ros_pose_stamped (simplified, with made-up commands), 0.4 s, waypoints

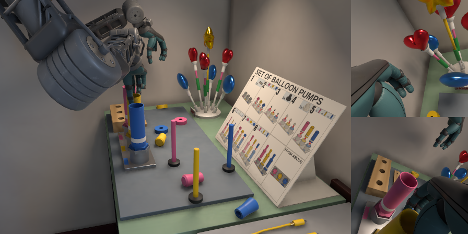R 329 28 962, -1 1 -100, 39 92 1, 37, tips 15 20 124, 24 72 125, 6 73 125, -10 43 56. L 477 350 1014, 0 -1 -100, -81 -58 1, 56, tips 15 -11 125, 23 -82 126, 6 -83 125, -10 -40 66. Base. Camera 209 -912 1285, 25 89 -38, 96 -27 -1
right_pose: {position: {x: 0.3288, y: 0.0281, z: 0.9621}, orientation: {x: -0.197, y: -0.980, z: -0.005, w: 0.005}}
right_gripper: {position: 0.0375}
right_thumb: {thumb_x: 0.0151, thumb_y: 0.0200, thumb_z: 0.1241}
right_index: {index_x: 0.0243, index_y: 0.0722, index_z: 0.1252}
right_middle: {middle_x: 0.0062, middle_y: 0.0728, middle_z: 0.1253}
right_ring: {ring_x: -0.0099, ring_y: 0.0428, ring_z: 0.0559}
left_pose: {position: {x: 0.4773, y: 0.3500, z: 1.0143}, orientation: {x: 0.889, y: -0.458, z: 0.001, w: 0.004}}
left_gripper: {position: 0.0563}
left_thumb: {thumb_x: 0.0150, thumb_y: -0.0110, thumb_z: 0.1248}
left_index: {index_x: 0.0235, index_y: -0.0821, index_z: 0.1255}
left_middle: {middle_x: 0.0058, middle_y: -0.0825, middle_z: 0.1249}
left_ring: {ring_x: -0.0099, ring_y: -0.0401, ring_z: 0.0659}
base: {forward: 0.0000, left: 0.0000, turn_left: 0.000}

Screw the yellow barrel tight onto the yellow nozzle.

right_pose: {position: {x: 0.3298, y: 0.0285, z: 0.9618}, orientation: {x: -0.592, y: -0.806, z: -0.012, w: 0.001}}
right_gripper: {position: 0.0225}
right_thumb: {thumb_x: 0.0171, thumb_y: 0.0397, thumb_z: 0.1195}
right_index: {index_x: 0.0228, index_y: 0.0624, index_z: 0.1231}
right_middle: {middle_x: 0.0060, middle_y: 0.0627, middle_z: 0.1222}
right_ring: {ring_x: -0.0099, ring_y: 0.0429, ring_z: 0.0558}
left_pose: {position: {x: 0.4771, y: 0.3506, z: 1.0145}, orientation: {x: 0.889, y: -0.458, z: 0.001, w: 0.003}}
left_gripper: {position: 0.0568}
left_thumb: {thumb_x: 0.0149, thumb_y: -0.0111, thumb_z: 0.1248}
left_index: {index_x: 0.0235, index_y: -0.0820, index_z: 0.1255}
left_middle: {middle_x: 0.0058, middle_y: -0.0830, middle_z: 0.1248}
left_ring: {ring_x: -0.0099, ring_y: -0.0401, ring_z: 0.0654}
